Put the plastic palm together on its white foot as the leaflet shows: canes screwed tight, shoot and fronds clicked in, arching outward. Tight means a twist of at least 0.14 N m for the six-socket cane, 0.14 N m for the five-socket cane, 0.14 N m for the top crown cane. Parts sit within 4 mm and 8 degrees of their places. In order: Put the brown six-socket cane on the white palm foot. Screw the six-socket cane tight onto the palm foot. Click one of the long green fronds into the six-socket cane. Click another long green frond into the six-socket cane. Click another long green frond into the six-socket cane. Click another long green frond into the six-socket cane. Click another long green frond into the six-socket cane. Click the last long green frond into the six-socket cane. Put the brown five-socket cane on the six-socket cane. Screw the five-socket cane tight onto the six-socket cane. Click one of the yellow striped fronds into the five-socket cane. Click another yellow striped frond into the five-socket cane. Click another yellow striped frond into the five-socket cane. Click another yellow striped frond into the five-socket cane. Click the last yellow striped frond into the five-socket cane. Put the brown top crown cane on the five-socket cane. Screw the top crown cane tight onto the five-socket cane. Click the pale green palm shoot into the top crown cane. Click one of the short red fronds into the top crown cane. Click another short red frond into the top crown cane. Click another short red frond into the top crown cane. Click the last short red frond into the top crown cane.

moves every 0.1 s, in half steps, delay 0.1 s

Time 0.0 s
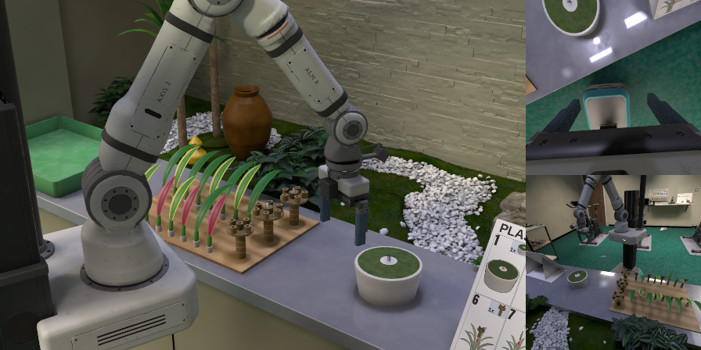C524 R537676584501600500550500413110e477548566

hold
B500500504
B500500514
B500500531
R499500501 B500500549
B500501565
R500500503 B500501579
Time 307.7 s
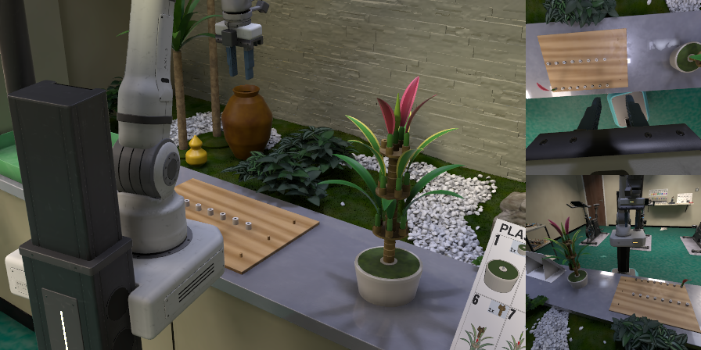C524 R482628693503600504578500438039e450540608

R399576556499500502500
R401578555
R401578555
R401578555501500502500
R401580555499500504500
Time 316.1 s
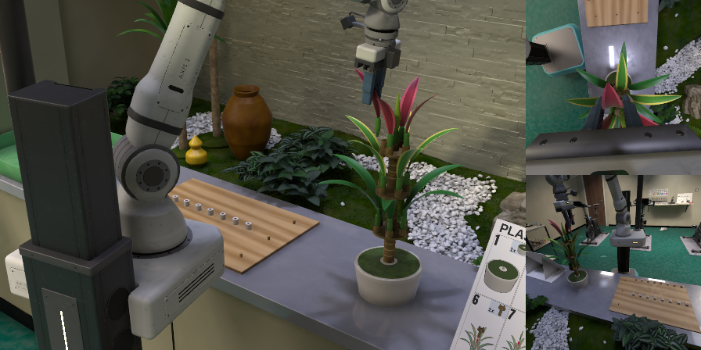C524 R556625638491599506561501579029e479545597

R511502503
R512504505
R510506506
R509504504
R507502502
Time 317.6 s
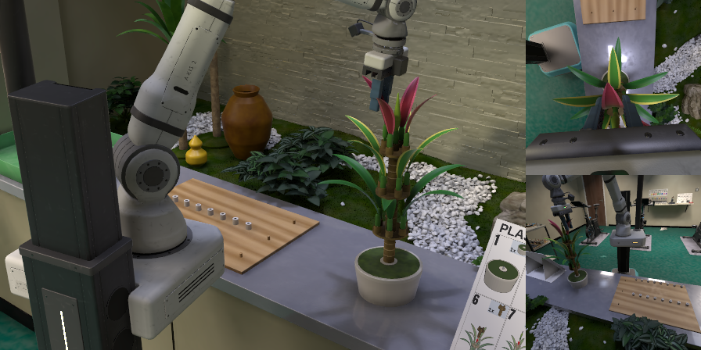C524 R561630639491599506561500579029e484548600

R500512500
R500512500
R500512500
R500516500
R500522500
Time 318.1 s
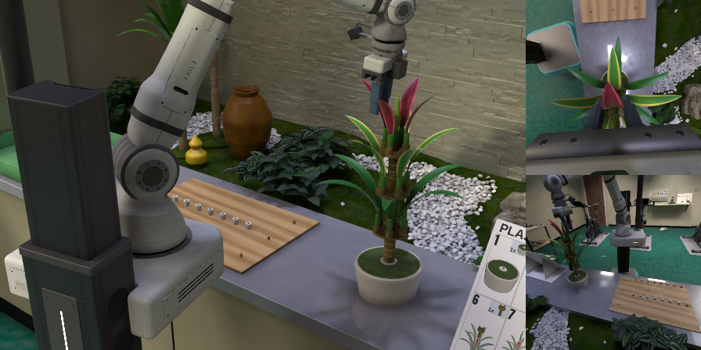C524 R561631639492599506561500579029e484548600

R500526500
R502530499
R502502501
hold
hold
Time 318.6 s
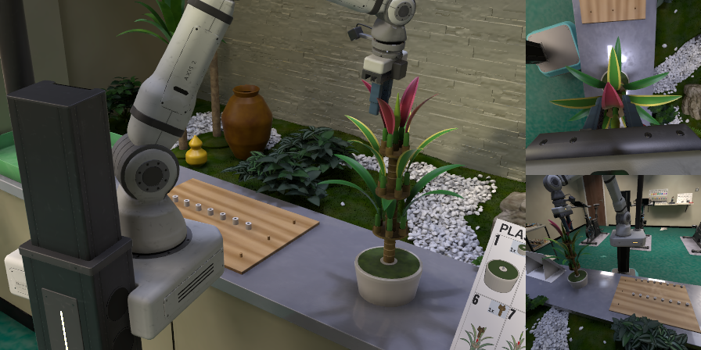C524 R561631639491599506561500579029e484548600

hold
hold
R500502500
R499500498
R499496498
R500492500
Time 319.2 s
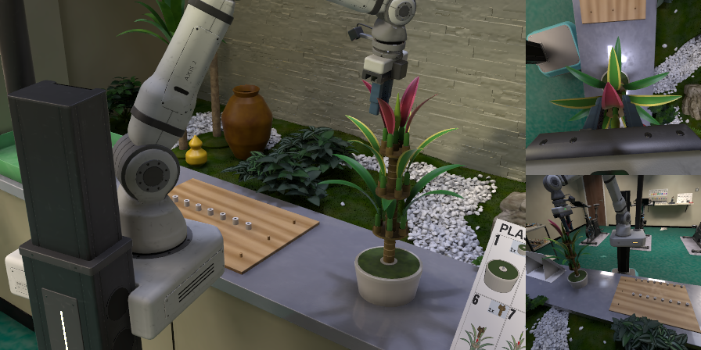C524 R561631639492599506561500579029e484548600

hold
hold
R499496498
R499500498
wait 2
R500500500498500501517
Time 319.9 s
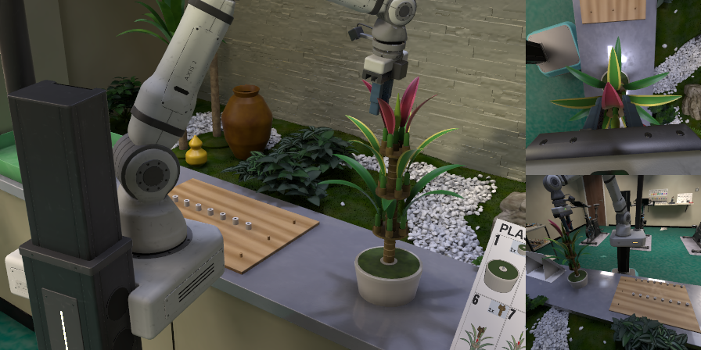C524 R561631639492599506561500579029e484548600

hold
hold
hold
hold
hold
R500492500
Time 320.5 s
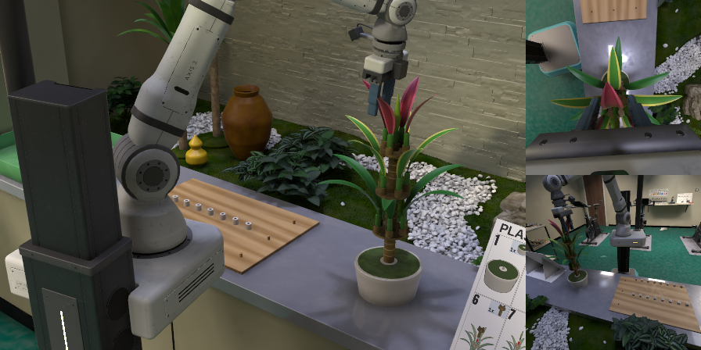C524 R561631639491599506561501579046e484548600

R500478500
R500454500
R500428500
R491422504500500500534
R475432515499500498500
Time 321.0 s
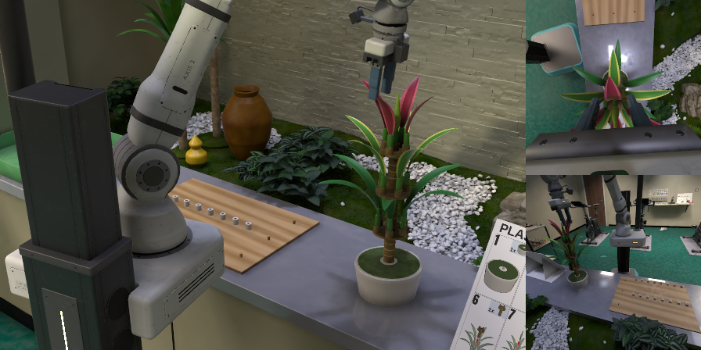C524 R561620639492599506561501579046e482547599

R449452532
R418470549497500497500
R399490562495500495500
R389506567494500493500
R392520568497500495500
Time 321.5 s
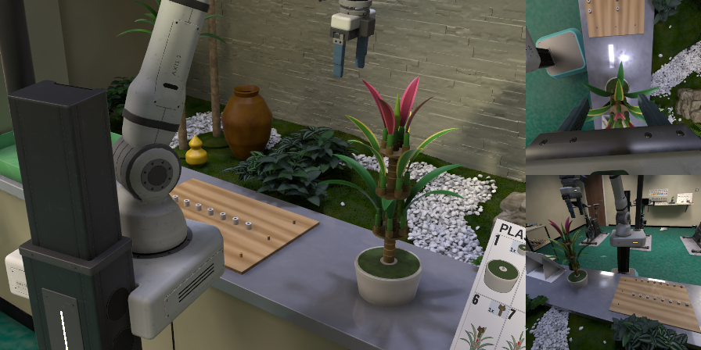C524 R542612651495600503561501579080e470542599

R397526563497500495500
R409530555497500495500
R427534544
R450532530
R472528518500500500500
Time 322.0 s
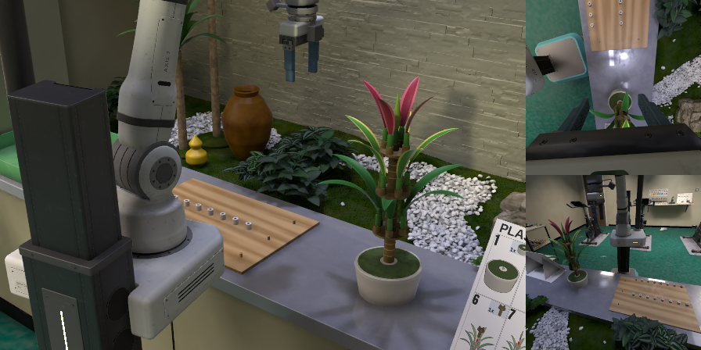C524 R518619665500600500561500579080e458539599

R486518510
hold
hold
hold
R500500500
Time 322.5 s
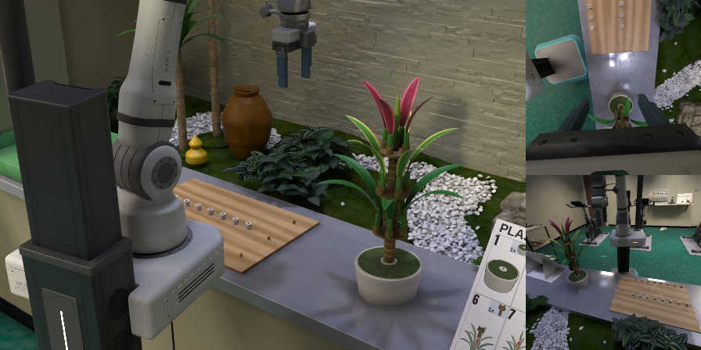C524 R516622667500600500561500579080e457539600

hold
hold
hold
hold
hold
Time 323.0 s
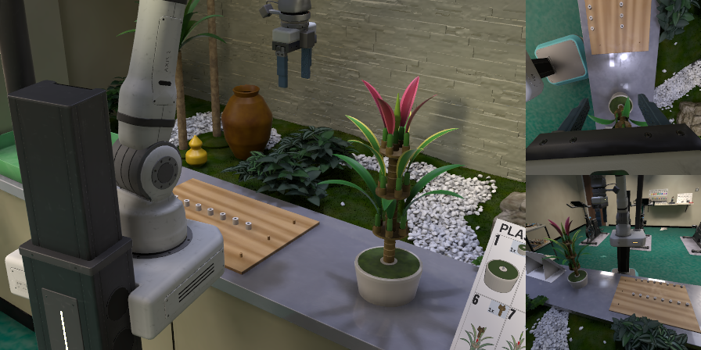C524 R516622667500600500561500579080e457539600

hold
hold
hold
hold
hold
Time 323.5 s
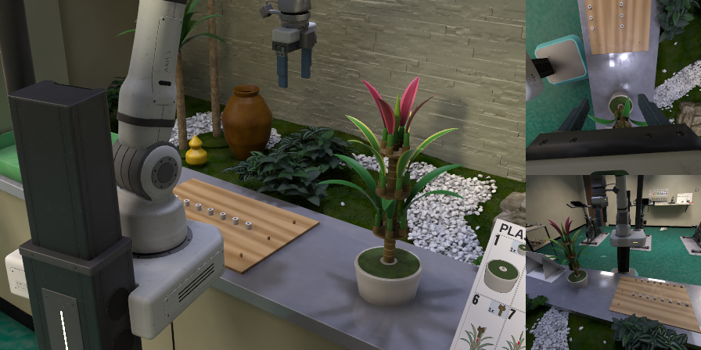C524 R516622667500600500561500579080e457539600

done
